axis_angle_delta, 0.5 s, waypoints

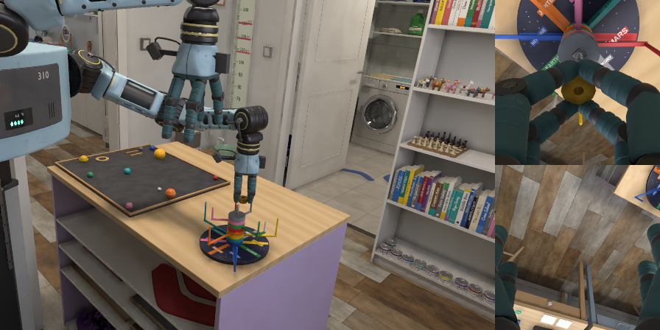R 564 -94 1218, 0 0 -100, 0 100 0, 112, tips 19 -66 131, 19 66 131, -19 66 131, -19 -66 131. L 568 247 933, 0 0 -100, -33 95 1, 0, tips 19 6 130, 19 -6 129, -19 -5 129, -19 6 130. Base. Camera 832 -709 1400, -25 90 -35, 95 30 9

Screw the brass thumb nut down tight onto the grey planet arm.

right position: -0.1 0.0 0.0; rotation: -0.25 -0.97 -0.01 0.1
left position: -1.1 -0.3 -3.4; rotation: -0.51 0.85 0.15 0.1; gripper: 0.0; thumb: -0.1 -0.4 -0.2; index: 0.0 0.8 -0.4; middle: 0.0 0.8 -0.4; ring: 0.0 -0.9 -0.5
